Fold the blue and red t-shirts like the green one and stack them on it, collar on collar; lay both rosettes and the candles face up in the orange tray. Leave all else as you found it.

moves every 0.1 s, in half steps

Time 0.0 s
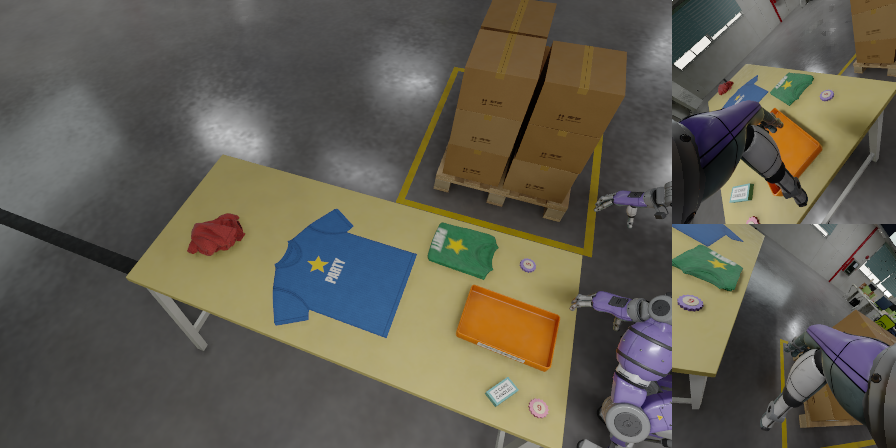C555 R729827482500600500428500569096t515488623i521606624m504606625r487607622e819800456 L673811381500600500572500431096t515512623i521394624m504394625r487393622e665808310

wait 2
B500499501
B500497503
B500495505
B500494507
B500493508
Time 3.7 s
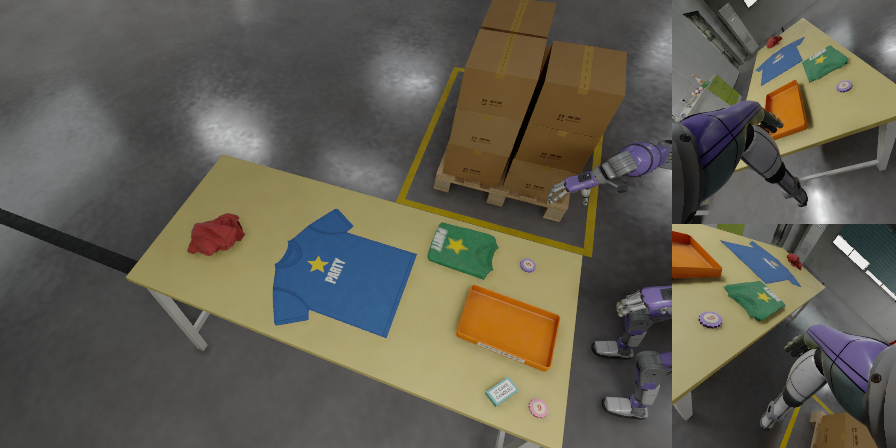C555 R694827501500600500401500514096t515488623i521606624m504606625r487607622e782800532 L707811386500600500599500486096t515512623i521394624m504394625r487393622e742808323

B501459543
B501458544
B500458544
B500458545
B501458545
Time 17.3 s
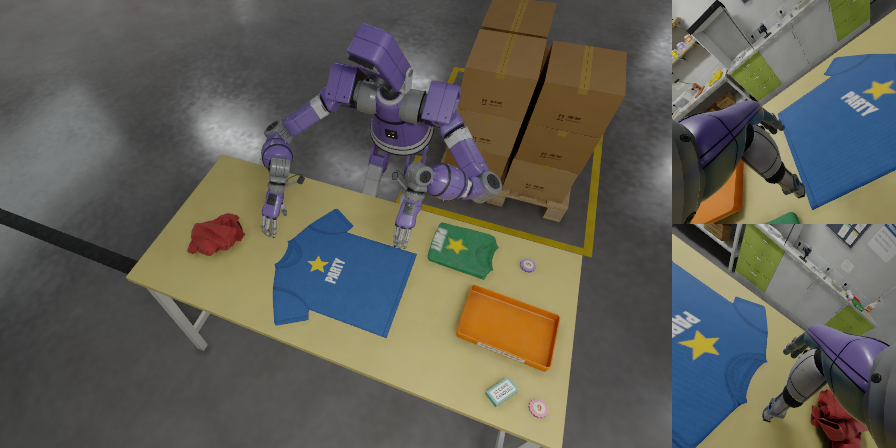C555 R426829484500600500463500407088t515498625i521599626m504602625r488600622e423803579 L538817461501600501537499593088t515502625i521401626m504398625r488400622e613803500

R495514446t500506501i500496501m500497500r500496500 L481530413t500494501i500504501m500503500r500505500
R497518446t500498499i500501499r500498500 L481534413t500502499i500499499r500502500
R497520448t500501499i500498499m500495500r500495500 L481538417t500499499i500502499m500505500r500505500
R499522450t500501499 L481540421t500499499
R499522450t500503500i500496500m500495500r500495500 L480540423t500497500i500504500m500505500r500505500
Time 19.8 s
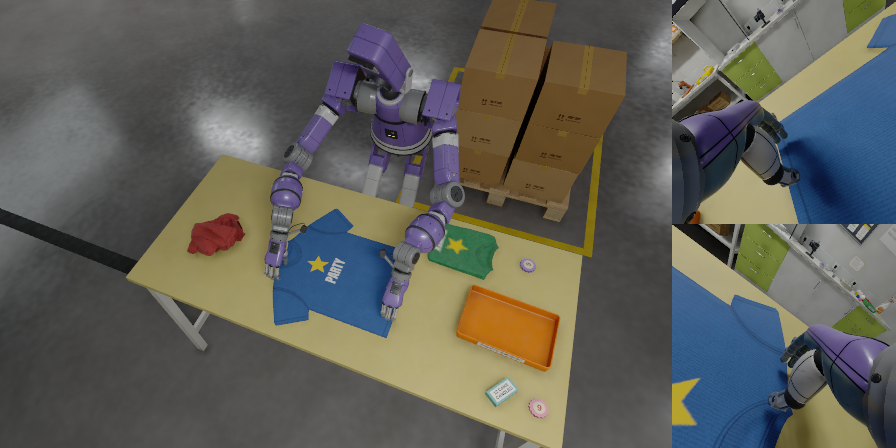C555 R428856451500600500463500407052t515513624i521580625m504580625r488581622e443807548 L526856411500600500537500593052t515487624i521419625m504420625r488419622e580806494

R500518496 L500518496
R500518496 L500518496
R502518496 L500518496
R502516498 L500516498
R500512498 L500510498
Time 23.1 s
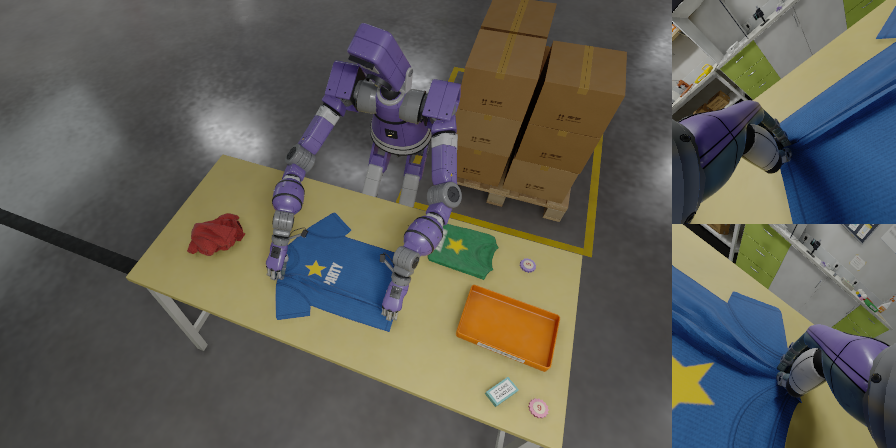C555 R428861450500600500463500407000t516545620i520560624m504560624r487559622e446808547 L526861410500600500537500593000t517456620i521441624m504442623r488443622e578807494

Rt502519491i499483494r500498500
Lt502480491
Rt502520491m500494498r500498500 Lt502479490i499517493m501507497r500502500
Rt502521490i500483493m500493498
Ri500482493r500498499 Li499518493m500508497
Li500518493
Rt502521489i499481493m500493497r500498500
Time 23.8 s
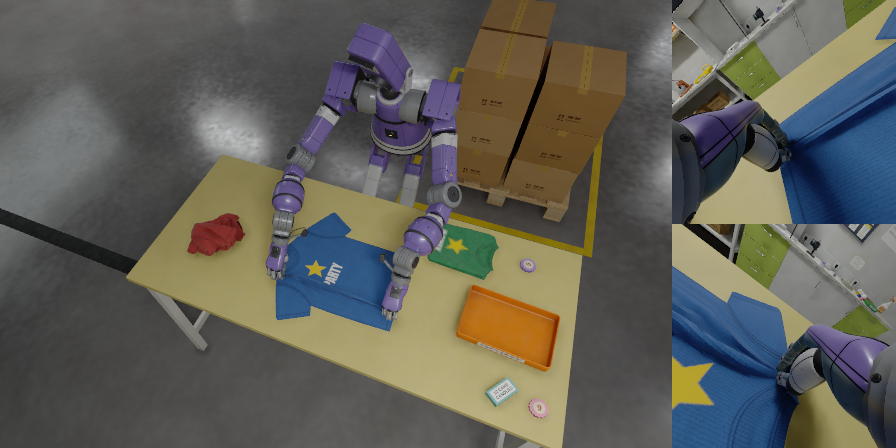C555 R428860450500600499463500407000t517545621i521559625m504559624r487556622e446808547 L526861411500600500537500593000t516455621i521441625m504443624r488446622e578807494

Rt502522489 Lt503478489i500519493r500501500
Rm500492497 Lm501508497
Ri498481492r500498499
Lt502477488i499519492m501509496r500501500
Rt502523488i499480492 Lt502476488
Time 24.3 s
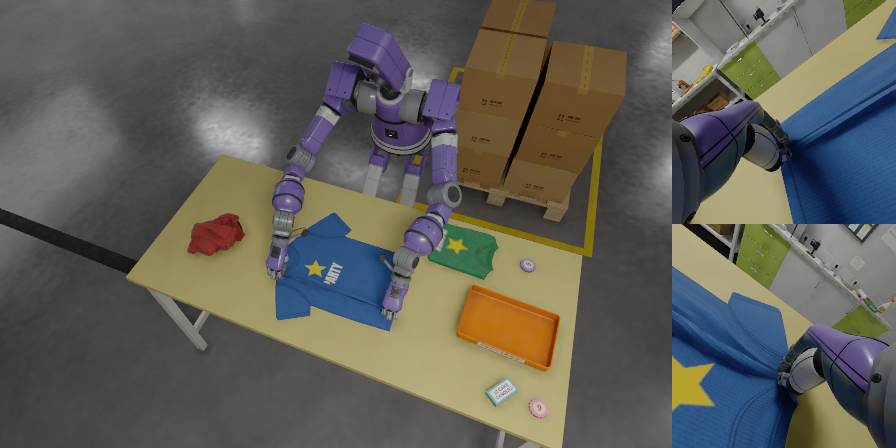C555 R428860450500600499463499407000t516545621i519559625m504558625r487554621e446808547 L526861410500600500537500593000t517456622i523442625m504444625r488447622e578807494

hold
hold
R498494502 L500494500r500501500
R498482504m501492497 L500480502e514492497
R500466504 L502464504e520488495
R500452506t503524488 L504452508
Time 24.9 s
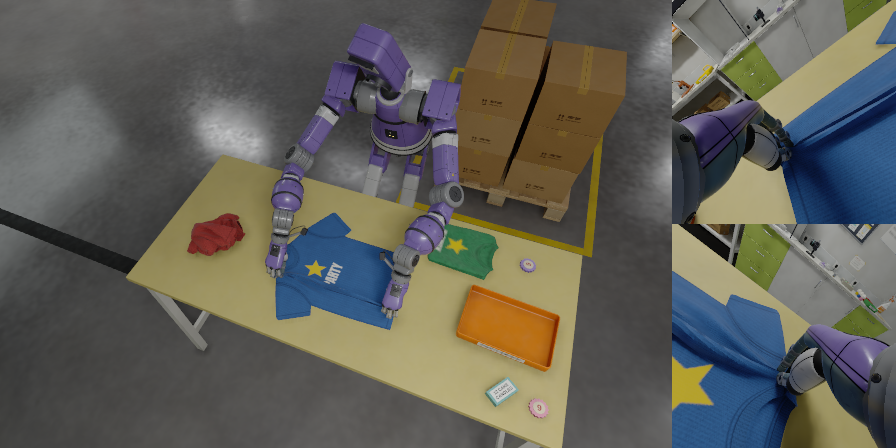C555 R428857450500600500463500407000t516544622i519559626m504558625r487554621e444807548 L526857411500600500537500593000t516455622i524443625m504444625r488448622e580806494

R500446508r500499500 L503448510498500500500
R499448510498500502500e475486513 L503448510498500502500
R501448510496500502500i500479491 L503450510496500502500
R501448512494500502500r500499500 L503448512494500504500
R503450514492500504500 L503450516492500504500
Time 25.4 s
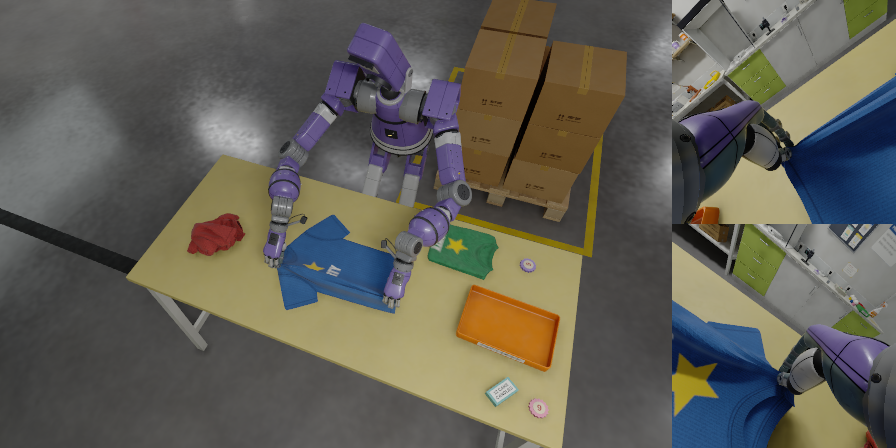C555 R428843453499600497463496407000t514545622i516559625m504558625r487553621e439804552 L527843414499600496537504593000t516455622i524443625m504444625r488449622e587804493

R503450518490500503500t504525487 L505450516490500503500
R503450520488500505500 L503450518488500505500
R501452518488500505500i504479492 L503452518488500505500
R501462516490500503500 L503462516490500505500
R501472512492500504500m501492496 L503472512492500504500
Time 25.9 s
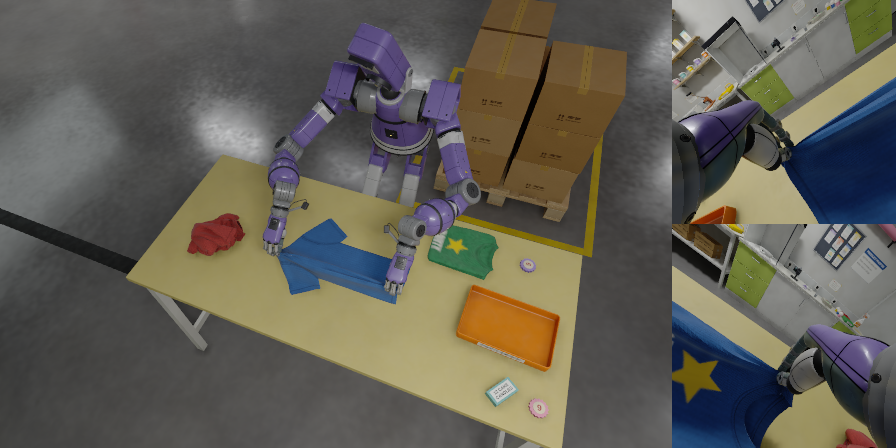C555 R429831457494599486463485408000t516545622i519559626m504558625r487553621e433805559 L527831418494599486537515592000t516455622i524443625m504444625r488449622e594805495

R502486506494500502500t503525487 L502486506
R500496502498500500500
hold
Rr500499500
Rm500491496
hold
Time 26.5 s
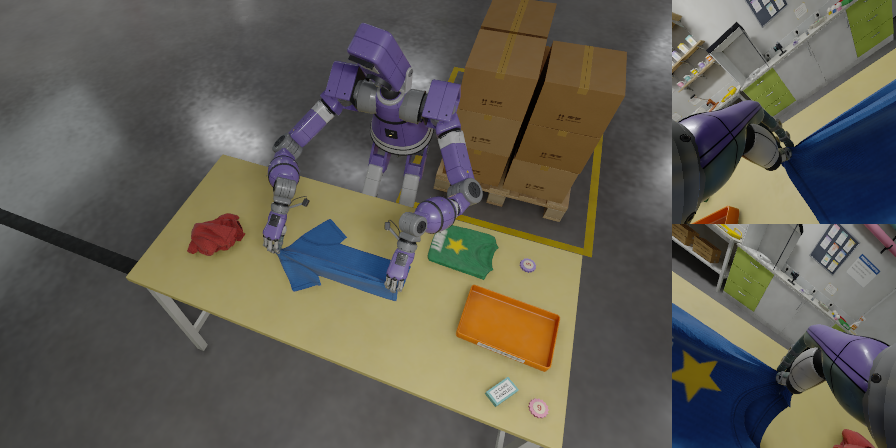C555 R429829458494599484463483409000t517545622i520559626m505558625r487552622e432805560 L528829419494599484536517592000t516455622i524443625m504444625r488449622e596805495

Ri500478491
hold
R500488500498500502500 L500490500498500502500
R498474500496500502500 L498476502494500502500
R496456502492500504500t504526487 L498456502490500503500
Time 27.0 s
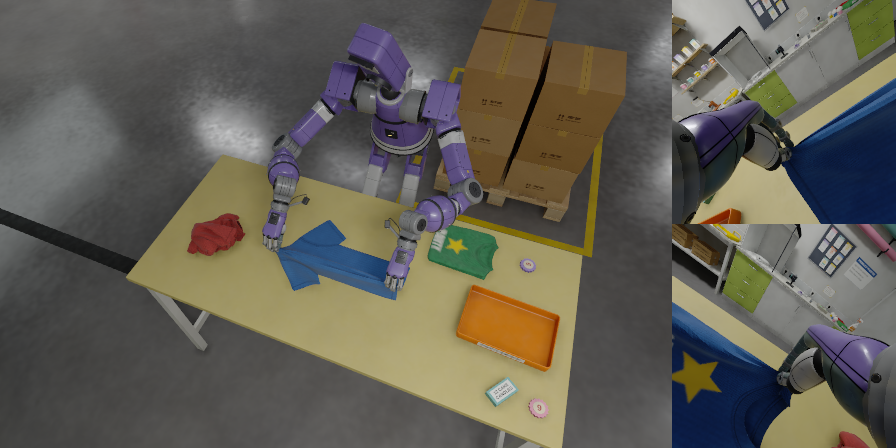C555 R429825458493598482463480409000t515544622i516559626m505557625r487552622e432805560 L527825419493598481536520591000t516455622i524443625m504444625r488449622e596805495

R494444504488500505500 L496442502488500505500e510484495
R494436504486500505500 L496436504488500505500
R492434504486500505500 L494434504488500505500
R492434504486500505500 L494434502486500505500
R492434502486500505500 L492434500486500505500
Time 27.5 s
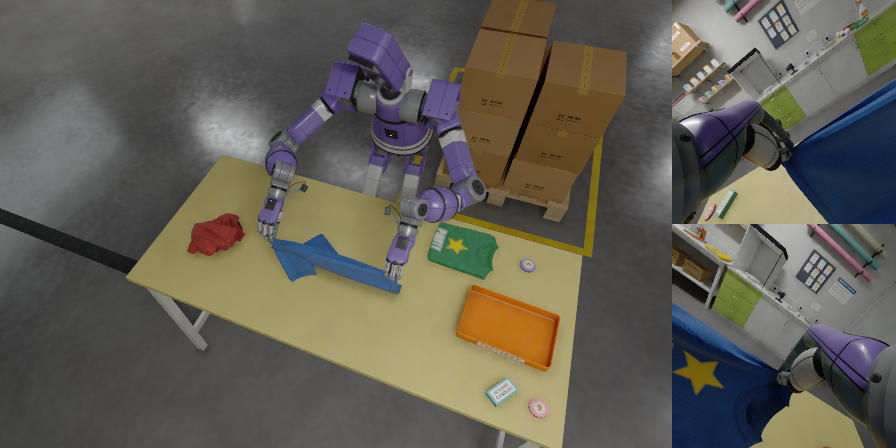C555 R427808458488594470465467412000t515545623i516559626m505557625r487552622e429802562 L526808419488595470535533588000t516455622i524443625m504444625r488449622e598801494

R492434502486500507500e486480505 L492434502486502505500
R492436502486500507500 L492436502484500505500
R492436502486500505500 L494436502484500507500
R492434502484500505500 L492434502484500507500
R492434500484500507500 L492436500484500507500
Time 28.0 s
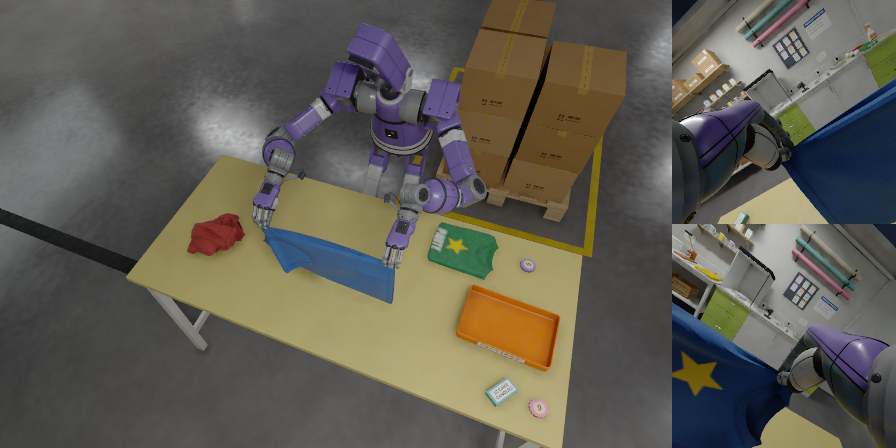C555 R424791458483589457467454418000t515545622i516559626m505557625r487552622e426797563 L523791419483588457533547582000t516455622i524443625m504444625r488449622e597798492

R490436499484500507500 L490434499484500507500e496480492
R490434497482500507500 L492434498484500507500
R490436497482500507500 L492436498484500507500
R490438495482500507500 L490438497482500507500
R490438495482500507500 L490438495482500507500
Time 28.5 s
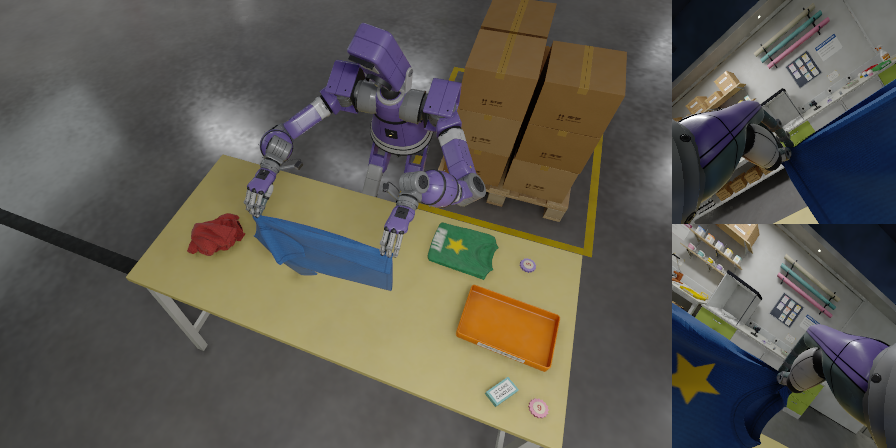C555 R422774457477579443470439426000t515545622i516559626m505557625r487552622e425794562 L521774417477579444529561574000t516455621i524443625m504444625r488449622e595794490

R490446497486500507500 L490446495484500505500
R492460498488500505500 L492460498488500505500
R496480498 L496480500
hold
R500498500 L500498500498500500500
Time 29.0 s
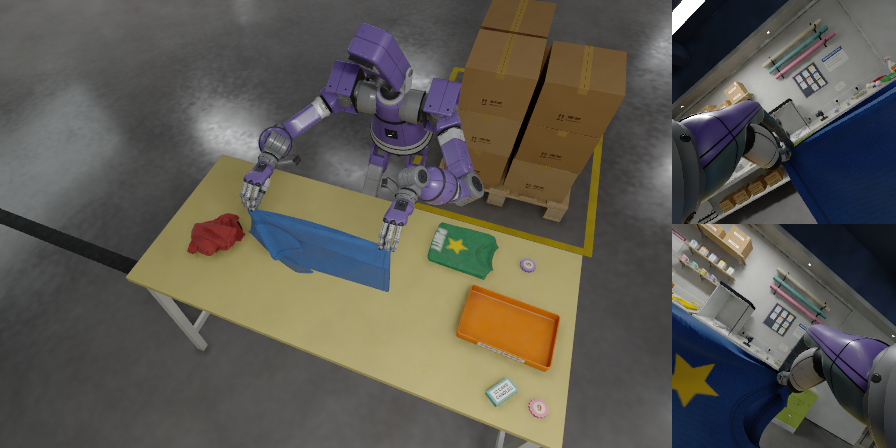C555 R420767456475575438472433431000t515545622i516559626m505557625r487552622e425792562 L519767417475575438528567569000t516454621i524443625m504444625r488449622e593792489

hold
L500500500
hold
hold
hold
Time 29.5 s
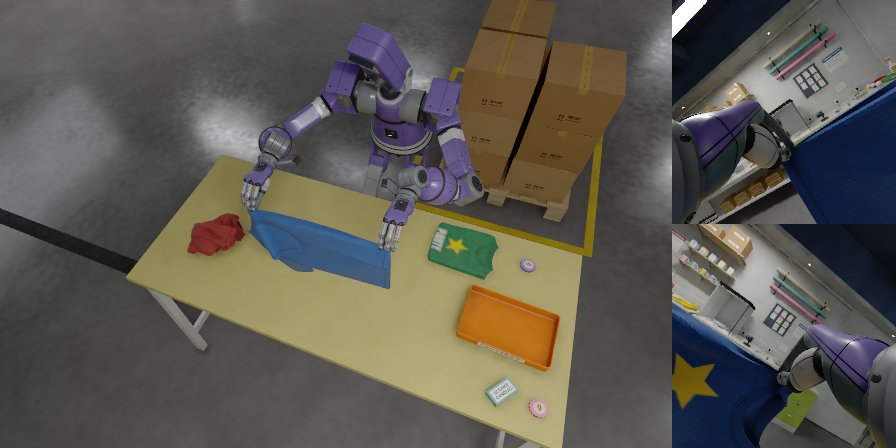C555 R420767456475575438472433431000t515545622i516559626m505557625r487552622e425792562 L519766417475574438528567569000t516454621i524443625m504444625r488449622e593792489

R504506508 L504508508502500500500
R507514518e491504520 L507516516
R510524529502500498500 L510524527502500498500
R512530535504500498500 L512528535504500498500
R514534537504500498500 L516532539504500498500
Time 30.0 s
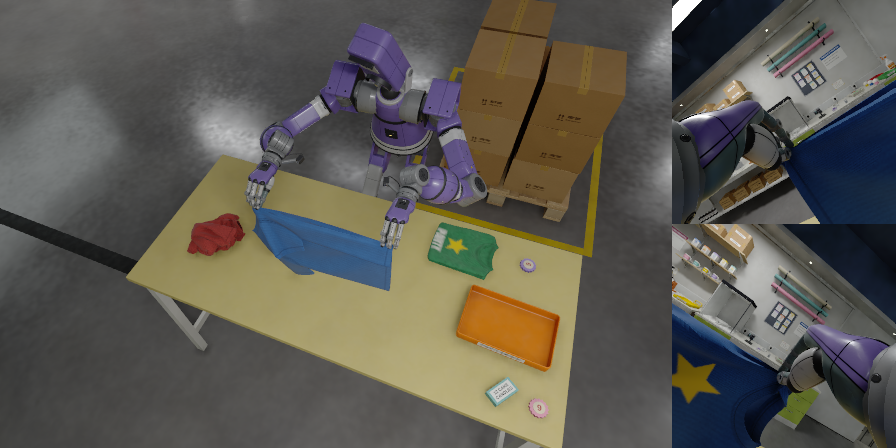C555 R423772462476576439472435430000t515545622i516559626m505557625r487552622e423794567 L521772423476576440528565570000t516454621i524443625m504444625r488449622e597795491

R514534539504500498500 L516534539504500498500e531514514
R516534539504500498500 L516534537504500498500
R516534539506500498500 L514534537504500498500
R514532537 L514534537504500498500
R516534539504500498500 L514534539504500498500
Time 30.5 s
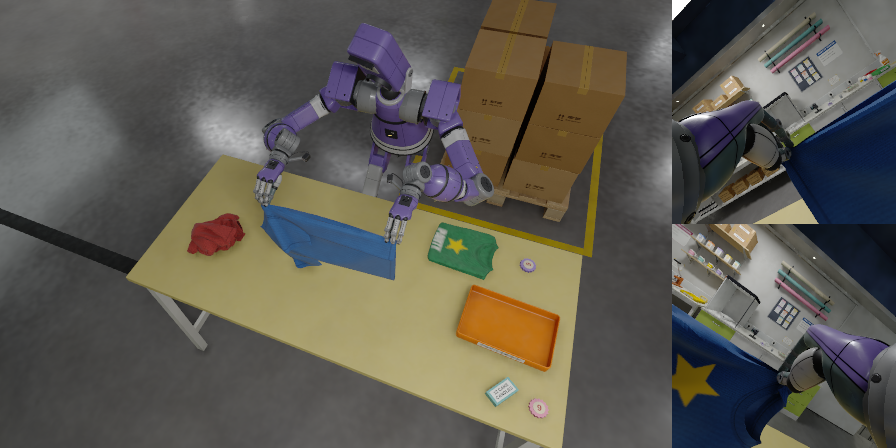C555 R427781472477578442471437428000t515545622i516559626m505557625r487552622e421799577 L525781433476578442529563572000t516455621i524443625m504444625r488449622e604800495

R516534539504500498500 L516532539504500498500
R514534539506500498500 L516534537506500498500
R514534537506500498500 L516534537506500498500
R516534537504500498500 L514534537504500496500
R516534539504500498500 L514534539504500496500
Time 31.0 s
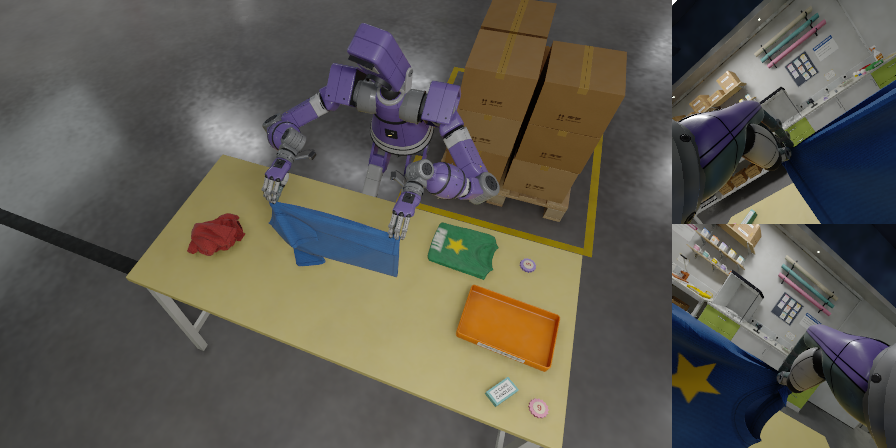C555 R431790483478580445470440425000t515545622i516559626m505557625r487552622e420801587 L529790443478580445530559575000t516455621i524443625m504444625r488449622e611804500

R514532537504500498500 L514532537504500498500
R512526531504500498500e494494534 L512526531
R509520521 L509520521502500498500
R503510512 L503512512
L502504504502500500500
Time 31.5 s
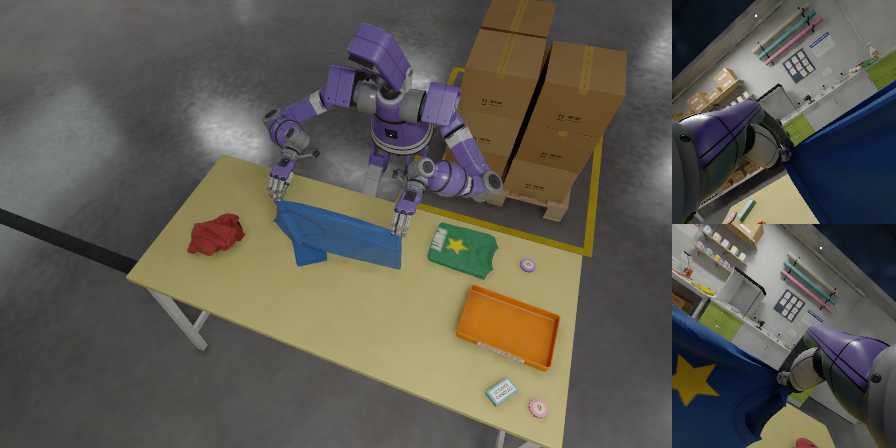C555 R433795489478582446470442424000t515545622i516559626m505557625r487552622e419801595 L532795449479582446531558576000t516455621i524443625m504444625r488449622e615807504

R500500500
hold
hold
hold
R498500498 L498500498 B499500500
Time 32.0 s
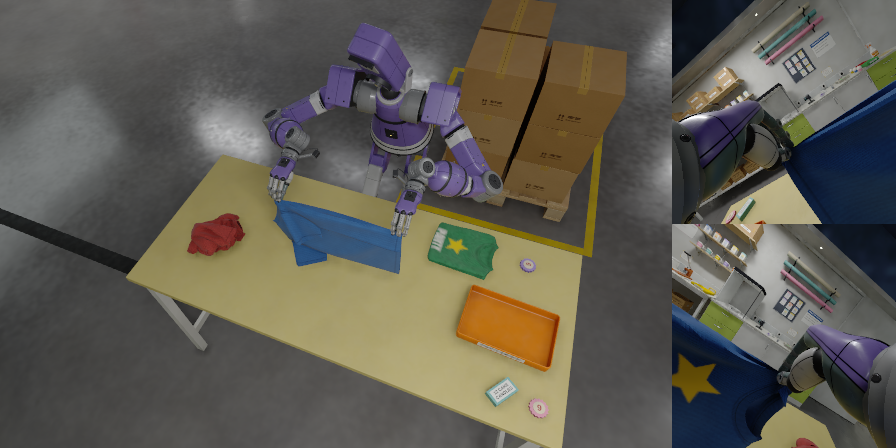C555 R433795489478582447470442424000t515545622i516559626m505557625r487552622e419801595 L532795449478582447530557576000t516455621i524443625m504444625r488449622e615806504

R498500494 L498500494 B498500500
R498500492 L498500492 B496499500
R499500490 L499500490 B494499500
R497500488 L497500488e500492494 B493498500
R497498484 L497498484e498492494 B492498500
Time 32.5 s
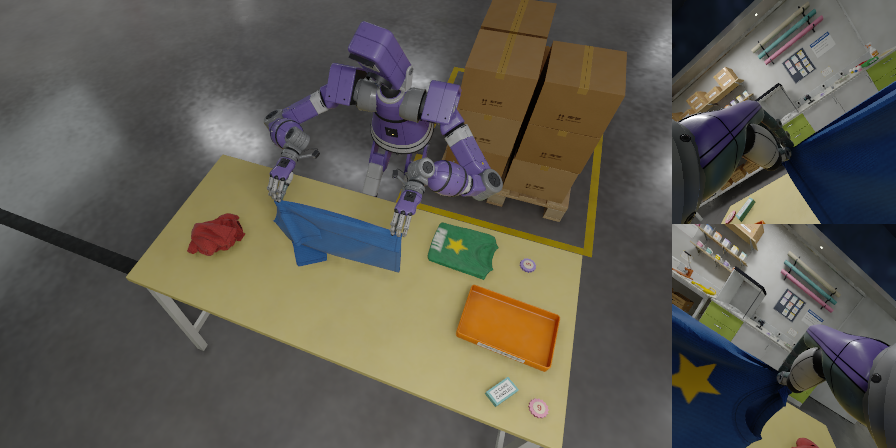C555 R433795489478582447470442424000t515545622i516559626m505557625r487552622e420802594 L532795449479582447530557576000t516455621i524443625m504444625r488449622e615806506

R495498482 L497498480 B491498500
R495500478 L495500478 B489498500
R497500478 L495502478 B488498500
R495498476500500500500 L495500476 B487498500
R494500474 L496498474 B486498500
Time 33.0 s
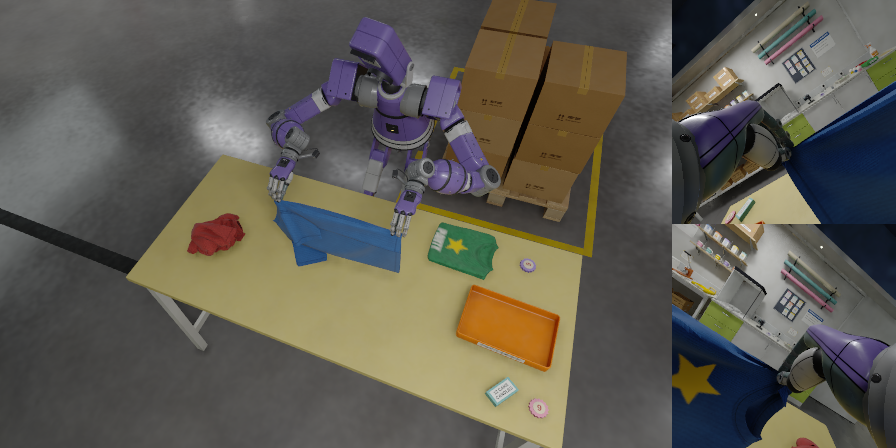C555 R433795488479582447470443424000t515545622i516559626m505557625r487552622e423803595 L532795449478582447530557576000t516455621i524443625m504444625r488449622e614805510

R494500470 L496500470 B485497500
R494500470 L496500470 B485497500
R494498470 L494498470 B484497500
R494500468 L494498468 B483497500
R494500468 L494500468 B483497499
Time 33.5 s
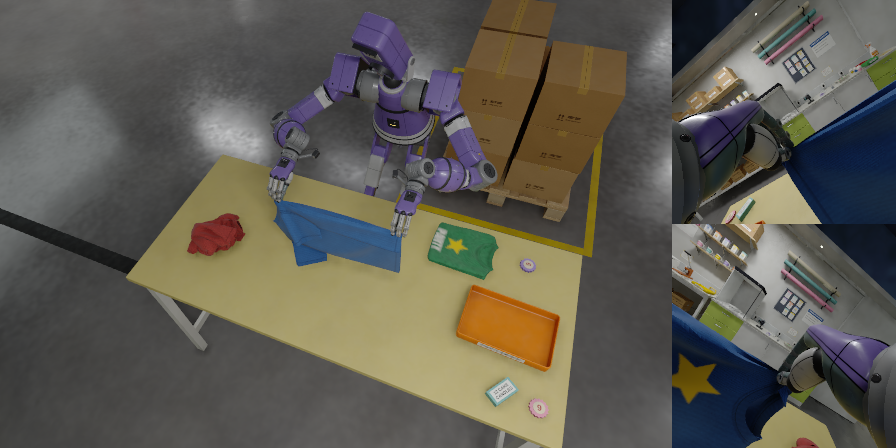C555 R433795488479582447470443424000t515545622i516559626m505557625r487552622e426804596 L532795449479582447530557576000t516455621i524443625m504444625r488449622e613805516

R494500468 L494500468 B483497499
R494498468 L492500467 B483497500
R492500465 L494500466 B483497500
R494500466 L494500466 B483497500
R494498470 L494498470 B484497500
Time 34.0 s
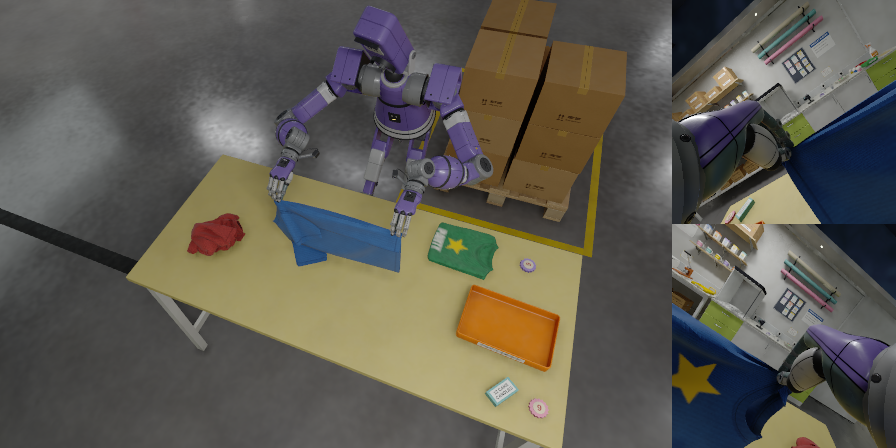C555 R433795489479582447469443424000t515545622i516559626m505557625r487552622e431804597 L531795449478582447531557576000t516455621i524443625m504444625r488449622e610804523

R494500470 L494500470 B484497500
R492500469 L496500468 B484497500
R494500472 L496500472 B485497500
R495498476 L496500474 B487497500
R496502474 L496500474e490488491 B488498500
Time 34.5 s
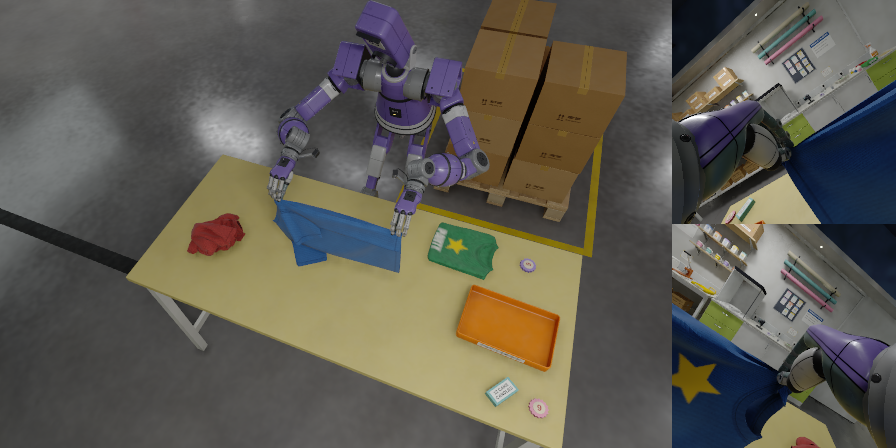C555 R433795489479582447469443424000t515545622i516559626m505557625r487552622e435804599 L531795449478582447531557576000t516455621i524443625m504444625r488449622e608803529

R495500476 L495500476 B488498500
R497498480 L497498480 B489498500
R497500484 L497500484 B490498500
R495500486 L495500486 B492499500
R497500486 L497502486 B494499500
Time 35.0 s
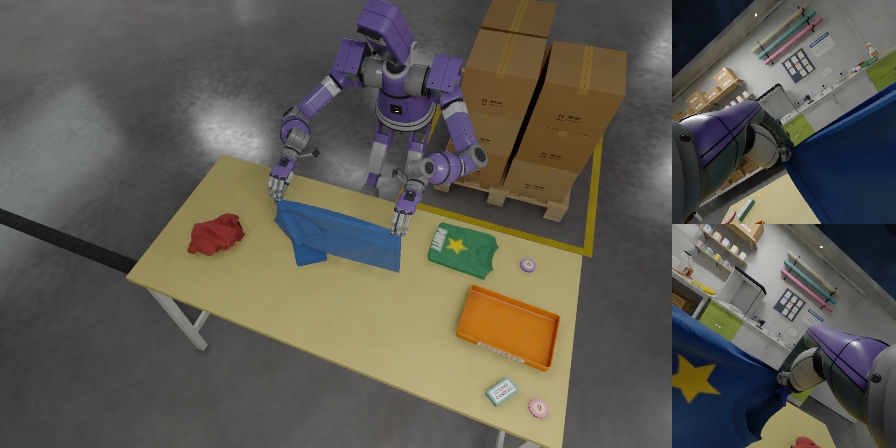C555 R433795489479582447469443424000t515545622i516559626m505557625r487552622e438803600 L531795450478582447531557576000t516455621i524443625m504444625r488449622e606801532

R499500490 L501500488 B495499500
R498500492 L500500492 B496499500
R498500496
hold
hold
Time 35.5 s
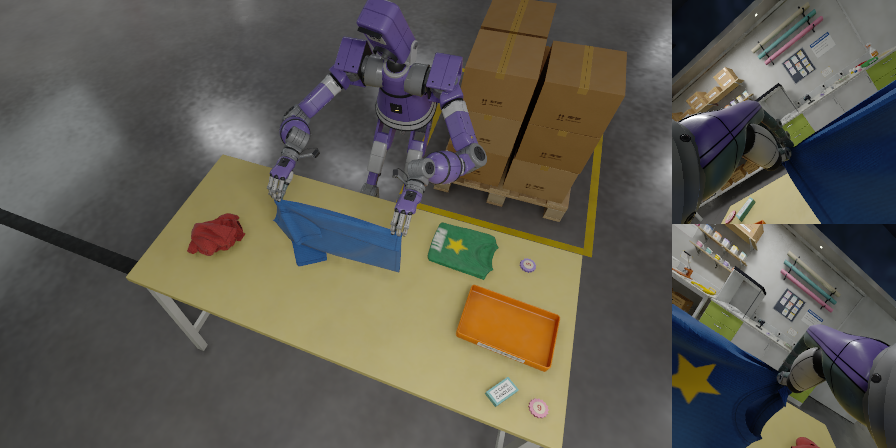C555 R433795489479582447469443424000t515545622i516559626m505557625r487552622e439802600 L532795450478582447530557576000t516455621i524443625m504444625r488449622e606801534

L498500498
hold
hold
hold
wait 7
R504508508 L504508508
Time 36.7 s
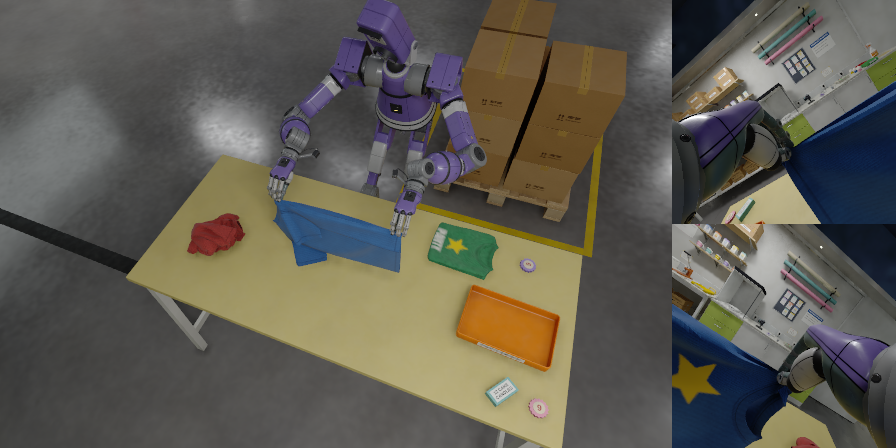C555 R433795489479582447469443424000t515545622i516559626m505557625r487552622e439802600 L531795449478582447530557576000t516455621i524443625m504444625r488449622e606801533

R507516516 L507518516
R510528527502500500500 L512528527502500500500
R512532535502500498500 L514534535502500498500
R514540539502500498500 L516540539502500498500
R514538539502500498500 L516540537504500498500
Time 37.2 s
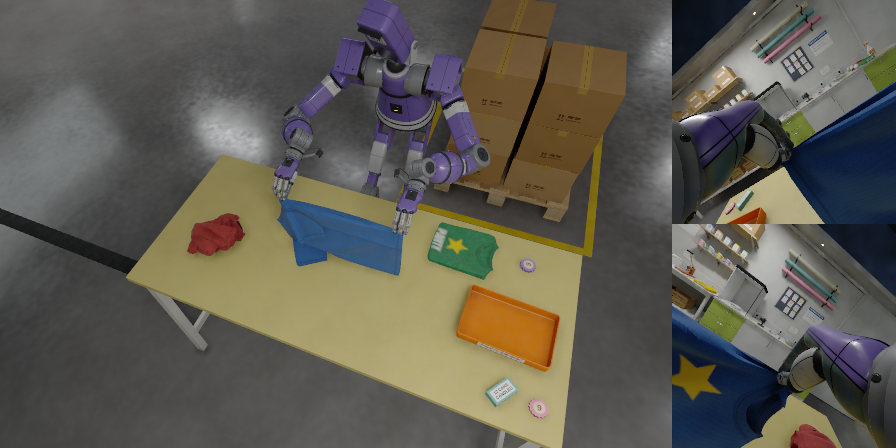C555 R436803496479583448469444423000t515545622i516559626m505557625r487552622e438807607 L534803457479582448531557576000t516455621i524443625m504444625r488449622e612806538

R514538537504500500500 L516538537
R514538537504500500500 L514538537
R514540537504500498500 L514538537502500498500
R514540537 L516540539504500498500
R514538537502500498500 L516540537
